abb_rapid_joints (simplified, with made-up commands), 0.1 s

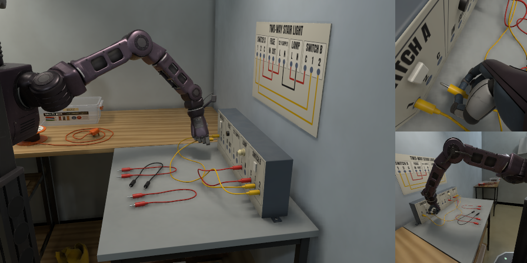R joints -57 147 -36 78 0 32 -50, 407 -575 858, 53 -16 -83, -84 -22 -50, 2, tips 15 28 90, 16 48 91, 6 38 52, -8 36 47, -18 35 42. Torso joints 602. Base. Camera -782 -731 1309, 93 15 -32, 16 -99 0
MoveAbsJ [-56.9,146.9,-35.6,78.3,0.1,32.0,-49.9], v10, fine, tool0;
g_MoveTo 1.9;
Set_thumb [15.3,28.3,89.7];
Set_index [16.2,47.6,91.4];
Set_middle [5.5,38.0,52.3];
Set_ring [-8.1,35.6,46.9];
Set_little [-18.4,35.1,42.4];
Set_torso [601.8];
Set_base [0.0,0.0,0.0];

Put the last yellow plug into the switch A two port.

MoveAbsJ [-57.0,145.5,-34.8,76.6,-1.2,32.5,-50.6], v80, fine, tool0;
g_MoveTo 0.0;
Set_thumb [17.0,43.9,80.9];
Set_index [18.3,32.7,81.6];
Set_middle [5.5,38.0,52.2];
Set_ring [-8.2,34.9,47.7];
Set_little [-18.1,35.2,42.3];
